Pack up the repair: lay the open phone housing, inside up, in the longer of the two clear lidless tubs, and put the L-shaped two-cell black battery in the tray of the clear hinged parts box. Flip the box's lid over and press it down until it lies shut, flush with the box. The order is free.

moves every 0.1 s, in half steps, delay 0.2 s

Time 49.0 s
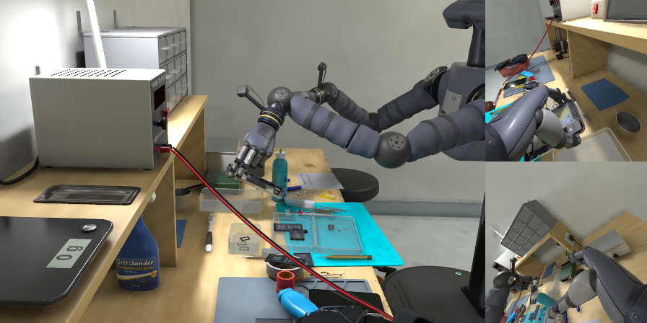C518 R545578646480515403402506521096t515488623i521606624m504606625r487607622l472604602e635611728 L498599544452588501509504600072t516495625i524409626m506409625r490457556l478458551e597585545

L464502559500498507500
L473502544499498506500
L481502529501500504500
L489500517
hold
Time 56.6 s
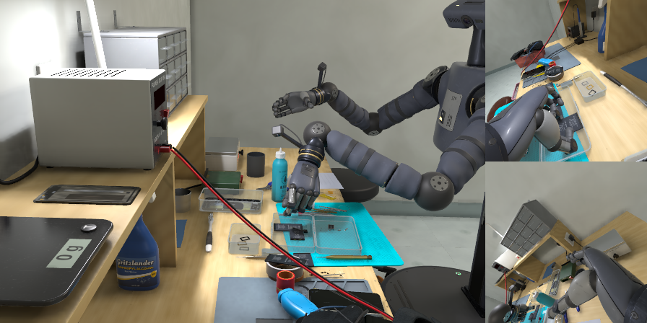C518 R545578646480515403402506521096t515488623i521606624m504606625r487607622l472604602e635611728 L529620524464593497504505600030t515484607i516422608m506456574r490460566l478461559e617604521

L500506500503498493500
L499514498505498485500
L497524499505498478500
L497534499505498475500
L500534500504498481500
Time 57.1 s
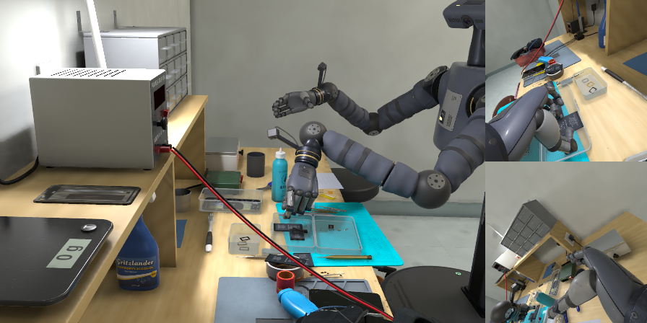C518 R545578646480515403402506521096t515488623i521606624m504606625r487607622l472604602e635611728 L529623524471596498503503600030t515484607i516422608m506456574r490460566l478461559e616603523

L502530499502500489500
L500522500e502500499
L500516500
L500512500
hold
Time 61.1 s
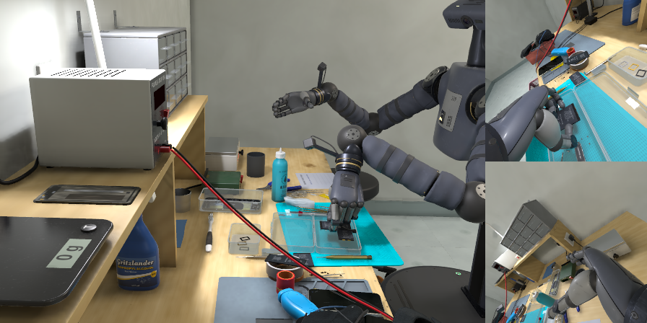C518 R545578646480515403402506521096t515488623i521606624m504606625r487607622l472604602e635611728 L555624510483599502510500600022t517479607i517429608m506455562r490457556l478458551e635604504

L499526503
L498530501499502503500
L500526500
L502516499
L500506500
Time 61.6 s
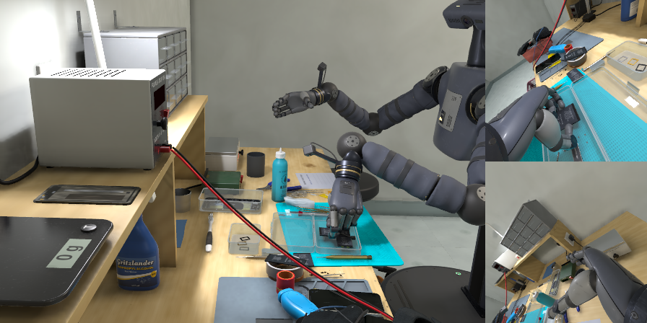C518 R545578646480515403402506521096t515488623i521606624m504606625r487607622l472604602e635611728 L555629511483598502511500599022t517479607i517429608m506455562r490457556l478458551e637606504

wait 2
L500500500i501505498
Lt500498499i500502499
Lt500501500i500499500
Lt500502500i500498500
Lt499504500i500497500
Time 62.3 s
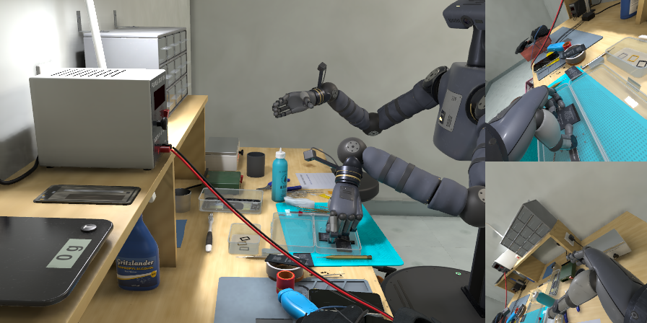C518 R545578646480515403402506521096t515488623i521606624m504606625r487607622l472604602e635611728 L555631511482598502511500599022t517479607i517429608m506455562r490457556l478458551e638607504

Lt499506501i499493500m500501503r500501502l500501501
Lt499504500m500501507r500504503l501503503
Lm500502507r500501505l501502505
Lm500500506r500501504
L500486500m500500505r500499505l500500502
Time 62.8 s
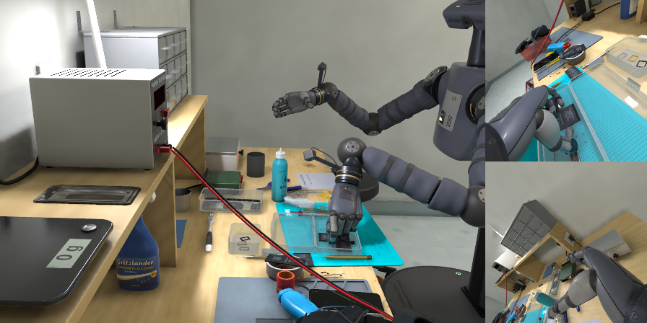C518 R545578646480515403402506521096t515488623i521606624m504606625r487607622l472604602e635611728 L555631511482598502511500599030t516485607i516422608m506456566r490459557l478460552e638607505

L500466500l500499503
L500452500m500500503r500500503l500500503
L500450500r500500502
L500464500
Lr500501501l501500501
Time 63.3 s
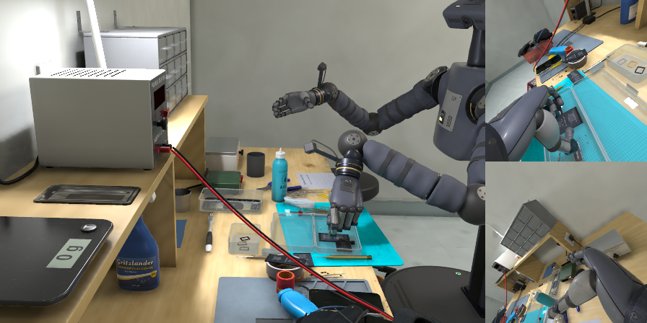C518 R545578646480515403402506521096t515488623i521606624m504606625r487607622l472604602e635611728 L555625511482598502511500599031t516485607i516421608m506457573r490459564l478460558e636605504

Lr500501501
hold
hold
Lt501501502i500499503
Lt502506509i499492511
Lt502514515i499482515
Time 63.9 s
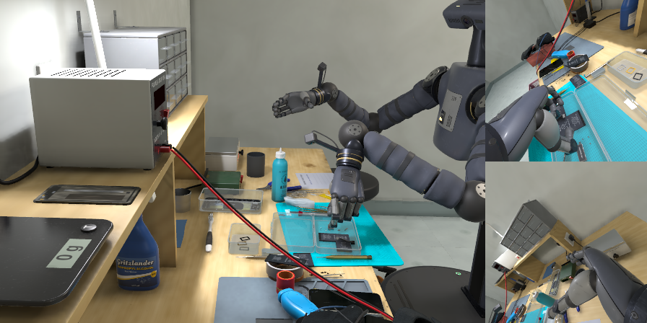C518 R545578646480515403402506521096t515488623i521606624m504606625r487607622l472604602e635611728 L555621511482598502511500599031t516485607i516421608m506457574r490460566l479461559e635603504

Lt498522513i500477511
Lt497519507i501487505
Lt501512501i501496501
Lt500506500i500498500
Li500497499
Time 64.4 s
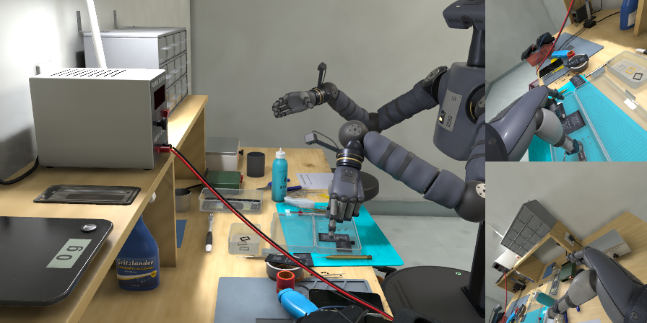C518 R545578646480515403402506521096t515488623i521606624m504606625r487607622l472604602e635611728 L555621511482598502511500599067t515508624i515397624m506457574r490460566l479461559e635603504

hold
L498498501500502500500t499488502i500512502
L495496503497508499500t500483502i500512501
L489494505493516500500t500484501i500509500e500488493
L480490510489524502500t500489500e501484490
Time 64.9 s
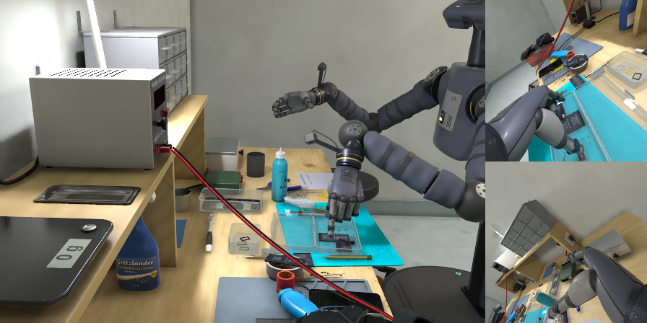C518 R545578646480515403402506521096t515488623i521606624m504606625r487607622l472604602e635611728 L555621511482598502512500599060t515506624i515405627m506457574r490460566l479461559e635603504

L473488513485534503500t500490500i500506499
L468486516481542503500t500487500i500509500
L466484517481544503500t500489500i500510500
L464484518481546503500t500491500i500511500
L463484517481546503500t500492500i500511500
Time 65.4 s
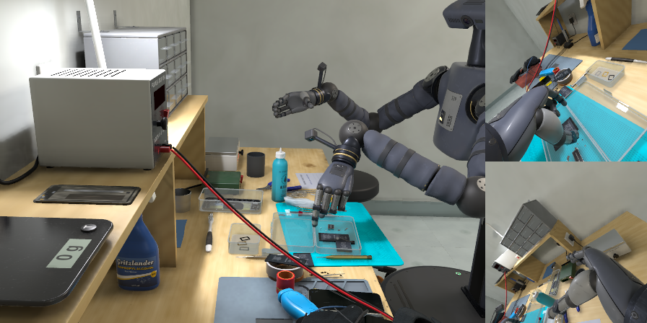C518 R545578646480515403402506521096t515488623i521606624m504606625r487607622l472604602e635611728 L548618514481598494541514590033t515485625i515417626m506457574r490460566l479461559e635600502

L465486516481546503500t500491500i500513500
L466492517481546503500t500490500i500513500
L466496517481546503500t500497499i500505499
L465502516481546503500t501487496i502514496m500500498r500500498l500500499
L465506516482546505500t500497500i500503500m500499500r500500501l500500501
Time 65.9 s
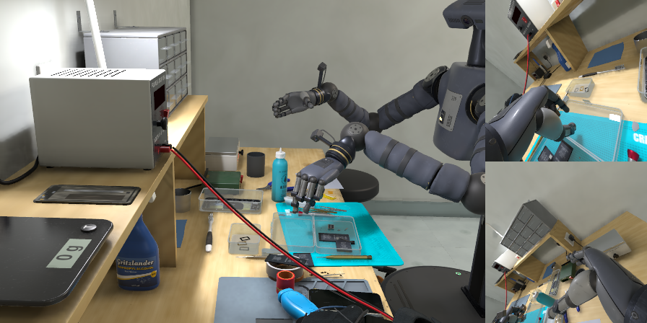C518 R545578646480515403402506521096t515488623i521606624m504606625r487607622l472604602e635611728 L538614518474595485574529560011t515471625i515435626m506457574r490460566l479461559e636597500

L466508517482548505500t500492498i501510498m500500499r500500499l500500499
L465510516481548503500t501485495i502516494m500500497r500500498l500500498e505484490
L467508515481544503500t499502501i499497501m500500501r500500501l500500501
L470508512483540504500r500500501l500500501
L476506511488532503500
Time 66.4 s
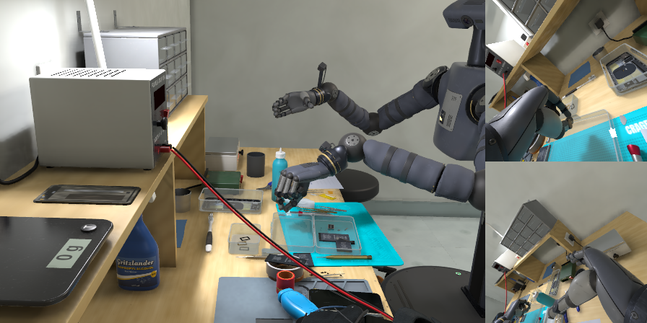C518 R545578646480515403402506521096t515488623i521606624m504606625r487607622l472604602e635611728 L528616523464591481591539516000t516460622i517449622m506457572r490460564l479461558e638594497

L484504508491522501500
L489502505494514502500
hold
hold
hold
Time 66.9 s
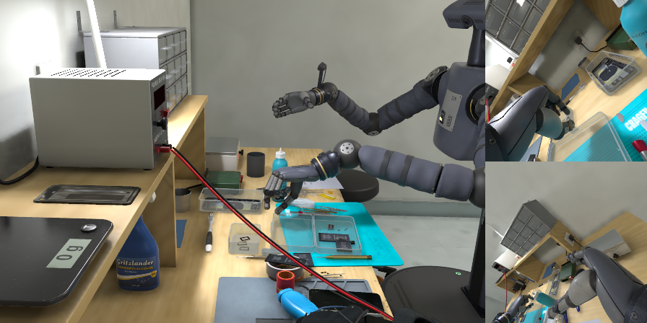C518 R545578646480515403402506521096t515488623i521606624m504606625r487607622l472604602e635611728 L522617525458589481591541491004t515467624i515440626m506456575r490460566l479461559e637592497

L500506500500500493500
L498512501498502487500
L497520502498502482500
L496526501499500479500
L498526501499500484500
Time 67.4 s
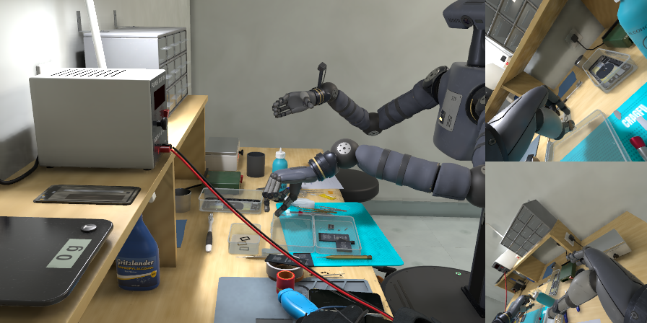C518 R545578646480515403402506521096t515488623i521606624m504606625r487607622l472604602e635611728 L522619525464591481593535490004t515467624i515440626m506456575r490460566l479461559e636592498

L500524500500500493500
L500518500
L501512502
hold
hold
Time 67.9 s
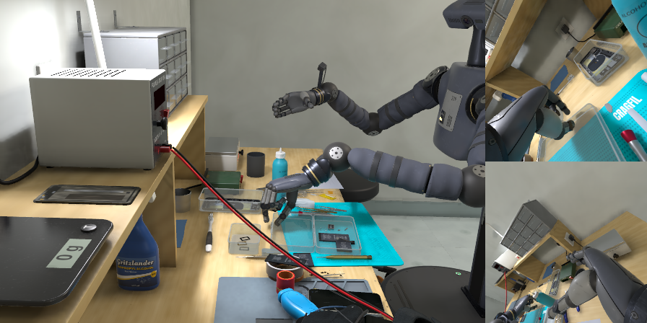C518 R545578646480515403402506521096t515488623i521606624m504606625r487607622l472604602e635611728 L522625525473594481596526490004t515467624i515440626m506456575r490460566l479461559e632593500

L500500500
hold
Lt500495500i500505500
Lt500494500
Lt500494500i501506500
Lt500495500i501506500
Lt501497499i501503499m500500499
Lt501497498i501504498m500500497r500499498l500500498
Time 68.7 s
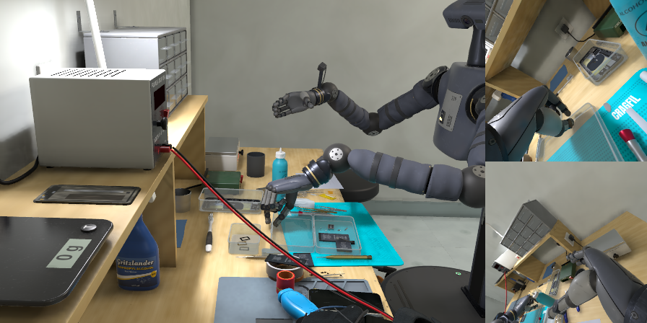C518 R545578646480515403402506521096t515488623i521606624m504606625r487607622l472604602e635611728 L522626525472594481596526490000t515463625i516444626m506456575r490460566l479461559e632593500

Lt501494498i501505498r500500497
Lm500500497r500500497l501500497
Li500505499m500500497r500500497
L500498500m500500497l500499498
L500490500500500507500r500499498
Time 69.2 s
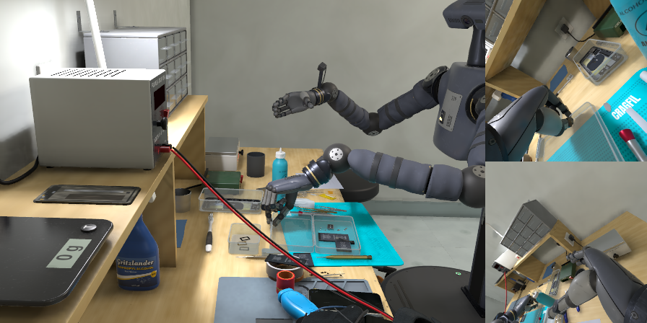C518 R545578646480515403402506521096t515488623i521606624m504606625r487607622l472604602e635611728 L522626525472594481596526490000t515461624i517447625m506456572r490460563l479461557e632593500

L504478499501500516500
L509468499503500527500
L512460497503500534500
L518458498502500537500
L522458497503500538500
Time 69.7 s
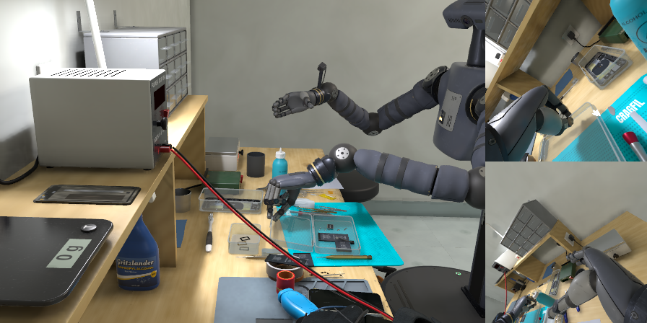C518 R545578646480515403402506521096t515488623i521606624m504606625r487607622l472604602e635611728 L522622525462591482592537490000t515461624i516447626m507456569r490459561l478460555e636593498

L527462497505500537500
L531464496505500537500
L536468496505500537500e554528496
L537472498503500538500
L539476498503500538500
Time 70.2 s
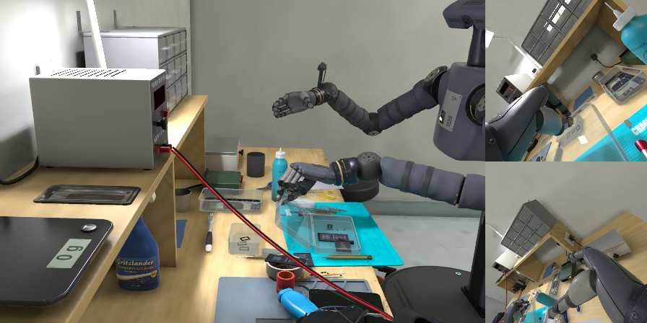C518 R545578646480515403402506521096t515488623i521606624m504606625r487607622l472604602e635611728 L528610524433572485574567492000t515461624i516448626m507456569r490459561l478460555e650597493

L543480496503500538500
L546486494503500538500
L546490494505498537500
L539496494504498531500e543610617
L532500494502498525500
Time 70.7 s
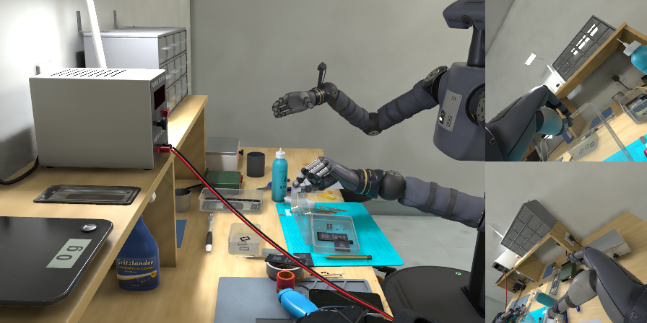C518 R545578646480515403402506521096t515488623i521606624m504606625r487607622l472604602e635611728 L539602524411544488545589495000t515461624i516448626m507456569r490459561l478460555e667617502

L528500496501500523500
L529504498502500525500
L532510498503500527500e465548692
L533510500504500528500e470518641
L531508499502500525500e481506589
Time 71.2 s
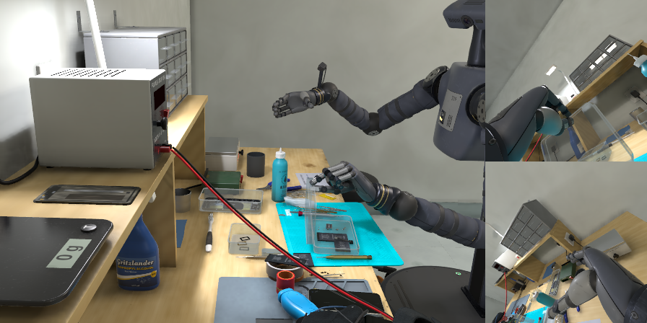C518 R545578646480515403402505521096t515488623i521606624m504606625r487607622l472604602e635611728 L548601522403521488521598497000t515461625i516448626m507456569r490459561l478460555e671643544

L523506499503500519500e491502549
L512504500502500511500e499500520
L504500499
hold
Lt499494498
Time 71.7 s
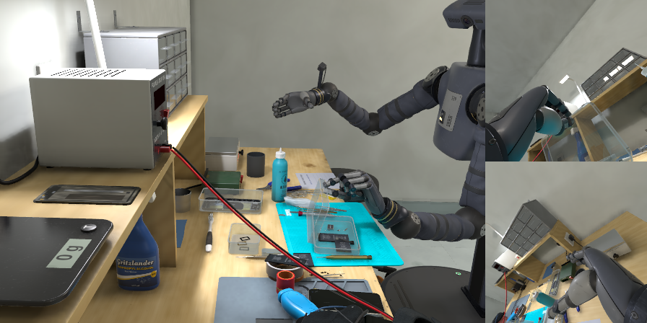C518 R545578646480515403402506521096t515488623i521606624m504606625r487607622l472604602e635611728 L555602522401502488502600500000t515461624i516447626m507456569r490459561l478460555e667645566

L500500500t499496499i500504499
L502500499t500499500i500501500
L504502499t501501500i500499500e513502487
L508502497499502498500t501502500i500498500
L508502497499502496500t500503500i499497500
L503500501501500490500t500505500i499495500
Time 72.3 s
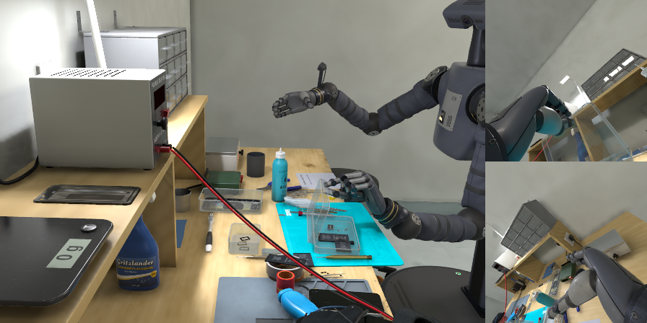C518 R545578646480515403402506521096t515488623i521606624m504606625r487607622l472604602e635611728 L556603522401502488502600500000t515462625i516446626m507456569r490459561l478460555e668645565

L497498502498500482500t500512500i499487500m500500503r500500502l500500502
L488494500497500473500t500519500i499480500m500501503
L483490499495500467500t500517499i500481499m500501503
L484490501495500467500m500500502r500500502l500500502
L488494503497500466500t500504500m500499502e527400303
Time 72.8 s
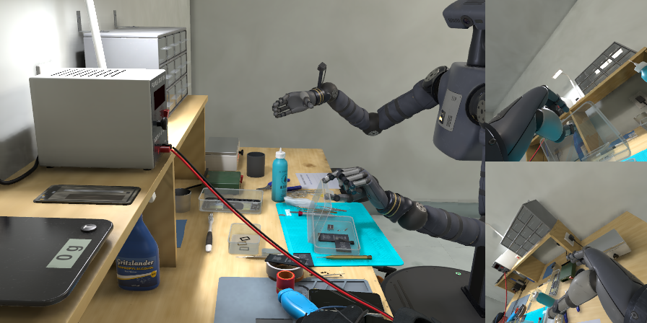C518 R545578646480514403402506521096t515488623i521606624m504606625r487607622l472604602e635611728 L554603521402519489519598498020t515478625i515429626m507457571r490459562l478460557e676644551

L488496503496500464500r500500502e505376320
L489500502495500463500m500500501r500500502e486360347
L490500499497500462500l501501501e471354375
L493502500495500460500r500501501
L493502500494500461500
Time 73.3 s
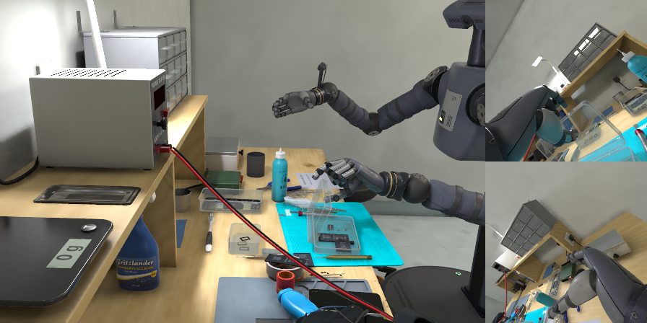C518 R545578646480515403402506521096t515488623i521606624m504606625r487607622l472604602e635611728 L552603522414549488550587495031t515485625i515421625m507456574r490459565l478460558e680617502

L496504501495500463500
L502508499495500467500
L512512500497500473500
L523518499
L537526498500500500500e542540509
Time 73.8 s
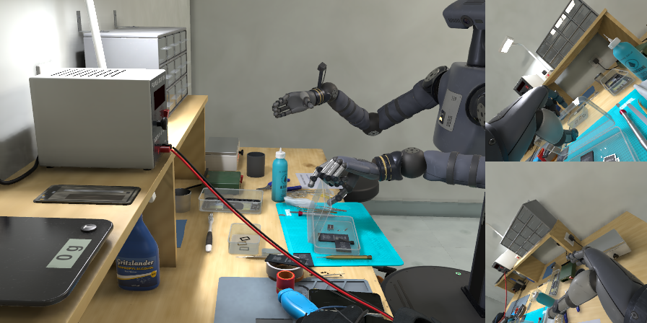C518 R545578646480515403402506521096t515488623i521606624m504606625r487607622l472604602e635611728 L552606522435574485576565491031t515485625i515421625m507456574r490460566l479461559e670582484

L543532493501500509500
L542532492500500512500
L539530494501500509500
L536526496501500504500
L536524496
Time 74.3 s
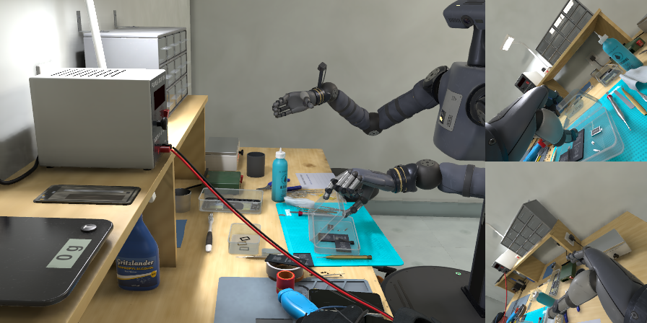C518 R545577646480515403402505521096t515488623i521606624m504606625r487607622l472604602e635611728 L562614521433573485574567491031t515485625i515421625m507457574r490460566l479461559e682590487

L534518497499500496500
L530512495498498487500
L522506493498498475500
L515500490498494468500e475426469
L509498485498490463500e468444476
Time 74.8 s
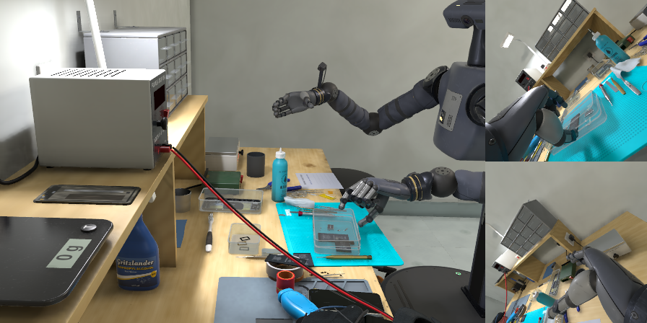C518 R545578646480515403402505521096t515488623i521606624m504606625r487607622l472604602e635611728 L570618520435575485576564492031t515485625i515421625m507457574r490460566l479461559e693594490

L506496480498488463500e464466485
L506496480499486465500e463482491
L507496481499488469500e467484493
L506496487499492477500
L503498493498496487500
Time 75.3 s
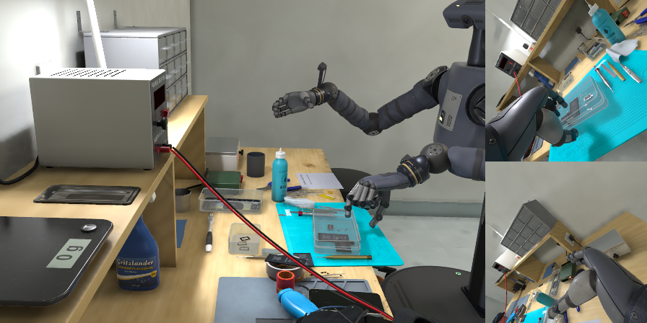C518 R545578646480515403402505521096t515488623i521606624m504606625r487607622l472604602e635611728 L574619514467592478594534500031t515485625i515421625m507457574r490460566l479461559e685581485

L501500497499498496500
hold
hold
L500506500
L501512502
L501518502
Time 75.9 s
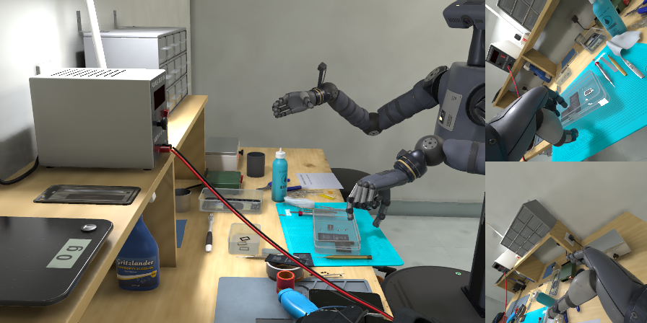C518 R545578646480515403402506521096t515488623i521606624m504606625r487607622l472604602e635611728 L575619513475594477597526502031t515485625i515421625m507457574r490460566l479461559e681578484

L500520500
L500520500500498500500
L502526499
L501528497
L499532496i501501501
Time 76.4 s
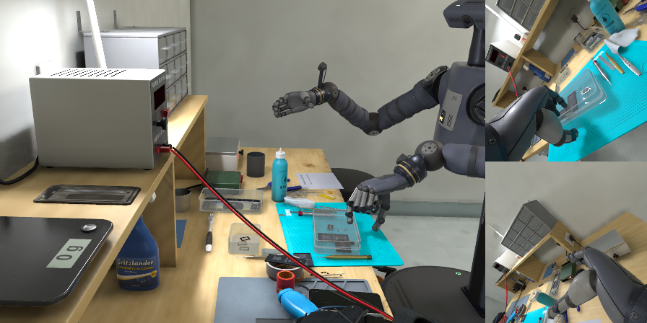C518 R545577646480514403402505521096t515488623i521606624m504606625r487607622l472604602e635611728 L575621513474594477596527503031t515485625i515421625m507457574r490460566l479461559e681578484

L499530496501500494500
Li502502502
R495502496
hold
L498526494t500504499i503498501
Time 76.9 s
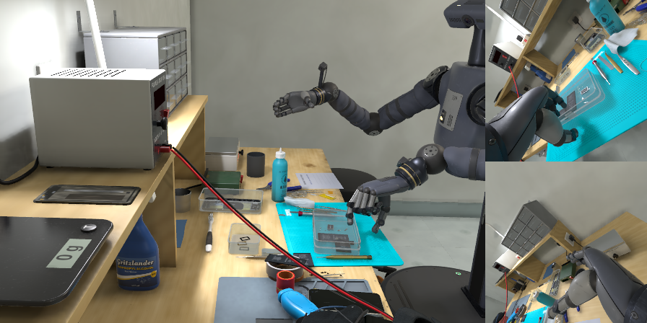C518 R545577646480514403402505521096t515488623i521606624m504606625r487607622l472604602e635611728 L576622514472593476595530502031t515485625i513421625m507457574r490460566l479461559e682579484

L498518494t500507500i504493501
L498504494i504492501
L501480497t500504500i504494500
L506452501499504496500i502497500
L514426507498510501500i499500500e517506504
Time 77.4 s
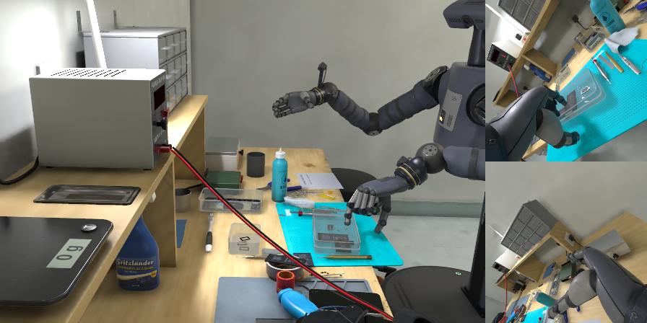C518 R545578646480515403402506521096t515488623i521606624m504606625r487607622l472604602e635611728 L575622513474594477596528503041t515491625i517414626m507457574r490460566l479461559e682580484

L524418511498514504500i497502499e523510506
R500500500 L528418513498516504500
L528422513499518506500
L524440511501514504500
L517462508499510503500
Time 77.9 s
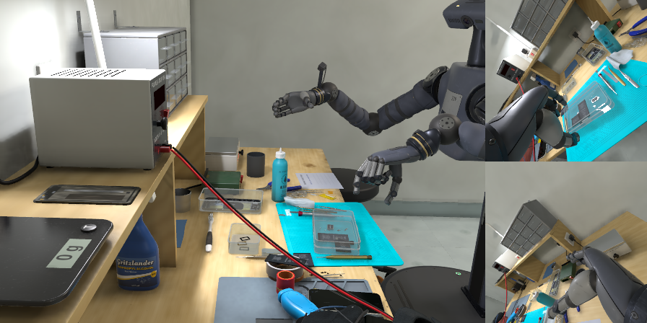C518 R545577646480515403402506521096t515488623i521606624m504606625r487607622l472604602e635611728 L580602516469593479595530491041t515492624i515415625m507457574r490460566l479461559e686582485

L507482503
hold
hold
hold
hold
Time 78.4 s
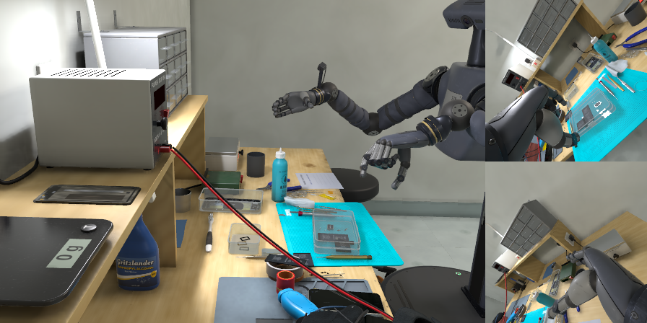C518 R545578646480515403402506521096t515488623i521606624m504606625r487607622l472604602e635611728 L583594517466592480594531485041t515492624i515415625m507457574r490460566l479461559e689585486

hold
hold
hold
hold
hold
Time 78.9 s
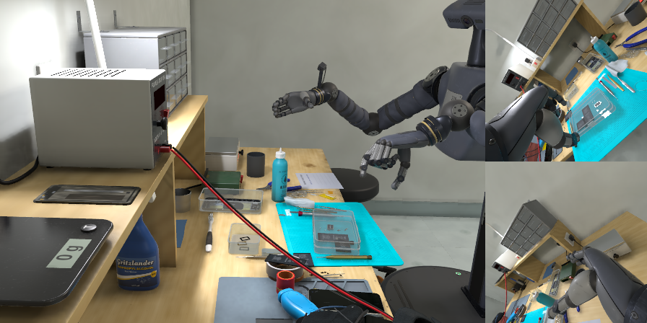C518 R545578646480515403402506521096t515488623i521606624m504606625r487607622l472604602e635611728 L583595517466592480594531486041t515492624i515415625m507457574r490460566l479461559e689585486

hold
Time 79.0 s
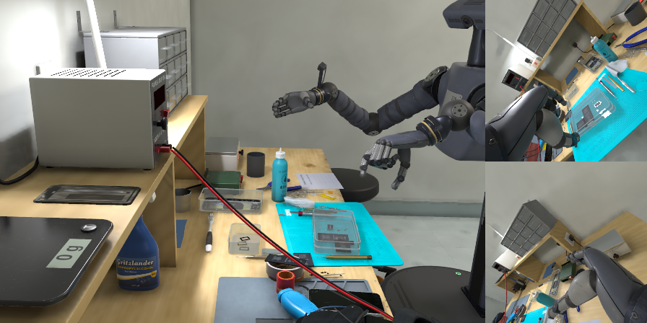C518 R545578646480515403402506521096t515488623i521606624m504606625r487607622l472604602e635611728 L583595517466592480594531486041t515492624i515415625m507457574r490460566l479461559e689585486

hold
hold
hold
hold
hold
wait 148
done
